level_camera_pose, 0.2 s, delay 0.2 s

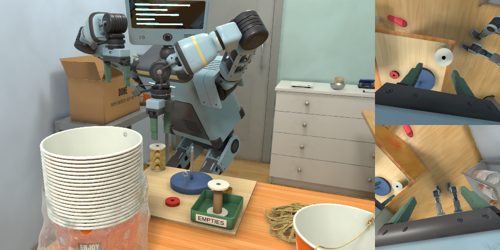R -261 191 1264, 0 100 0, -72 0 70, 110. L -85 336 1084, 0 100 0, 43 0 90, 72. Base. Camera 485, 0 27 96, 100 -2 0
R435548566500600500428500570110 L479584521500600500543500590072 B500500500

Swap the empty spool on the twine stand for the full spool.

L475591526500600500547500588072
